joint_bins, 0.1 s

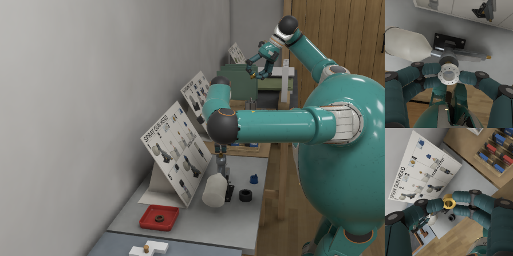R joints 110 77 -43 135 104 -96 -137, 342 -146 383, 54 16 -83, -55 -67 -49, 12, tips 0 -16 130, 12 13 131, -12 13 130. L joints 93 60 -65 117 -81 94 2, 394 139 182, 1 0 -100, 25 -97 0, 25, tips 0 23 129, 12 -19 131, -12 -19 131. Torso joints 476. Base. Camera 51 1270 739, 34 -86 -37, -94 -35 -5

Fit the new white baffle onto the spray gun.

128 128 128 128 128 128 128 0 128 128 128 128 128 128 128 128 128 127 127 127 128 126 127 128 20 128 128 128 128 128 128 128 128 128 128 128 128 128
